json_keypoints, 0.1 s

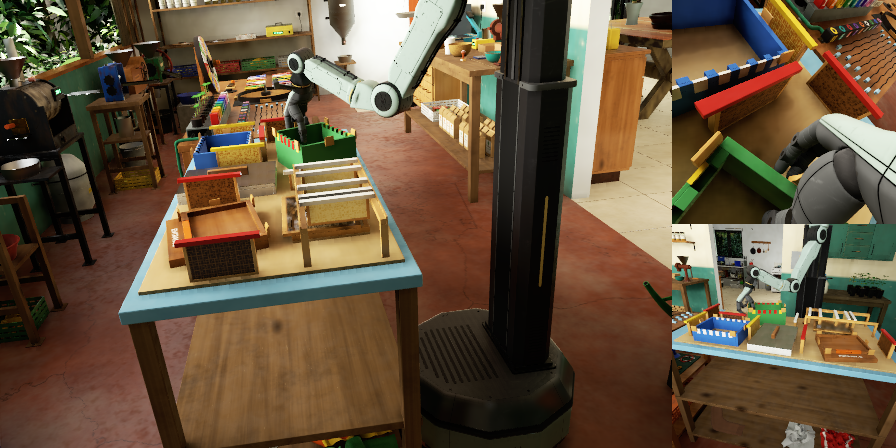R 511 -388 932, -11 32 -94, 32 -89 -34, 45, tips 19 24 149, 31 88 150, 9 88 150, -13 48 80. Base. Camera 537 1425 1403, -6 -91 -40, -99 10 -8
{"arm": {"points": [524.2, -426.5, 1044.7, 500.8, -359.7, 942.6, 521.2, -417.0, 920.9], "thumb": [19.2, 24.5, 148.6], "index": [30.7, 88.1, 150.0], "middle": [8.6, 88.3, 150.1], "ring": [-13.4, 48.2, 79.6]}, "base": [0.0, 0.0, 0.000]}

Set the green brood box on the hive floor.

{"arm": {"points": [523.9, -426.3, 1045.3, 502.1, -363.5, 941.5, 519.7, -413.0, 922.9], "thumb": [19.2, 30.5, 148.6], "index": [30.7, 83.0, 150.0], "middle": [8.6, 82.3, 150.1], "ring": [-13.4, 48.1, 79.6]}}
